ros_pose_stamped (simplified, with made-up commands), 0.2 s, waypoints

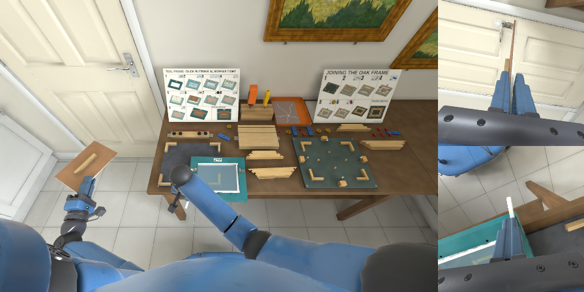R 386 131 71, 4 4 -100, 21 98 4, 0. L 414 502 180, 100 9 -1, -1 -1 -100, 10. Base. Head 0 55. Camera 102 1 856, 57 0 -82, 0 -100 0
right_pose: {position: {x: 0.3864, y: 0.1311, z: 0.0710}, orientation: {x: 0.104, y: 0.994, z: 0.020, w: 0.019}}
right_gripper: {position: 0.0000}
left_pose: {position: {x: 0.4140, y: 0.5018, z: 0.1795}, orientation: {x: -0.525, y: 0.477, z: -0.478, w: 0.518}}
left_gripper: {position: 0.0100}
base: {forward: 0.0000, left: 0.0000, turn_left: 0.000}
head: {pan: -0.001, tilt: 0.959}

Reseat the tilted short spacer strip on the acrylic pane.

right_pose: {position: {x: 0.3825, y: 0.1331, z: 0.0717}, orientation: {x: 0.108, y: 0.994, z: 0.024, w: 0.018}}
left_pose: {position: {x: 0.4140, y: 0.5014, z: 0.1798}, orientation: {x: -0.524, y: 0.477, z: -0.478, w: 0.519}}
left_gripper: {position: 0.0000}
base: {forward: -0.0001, left: 0.0001, turn_left: 0.000}
head: {pan: -0.004, tilt: 0.960}
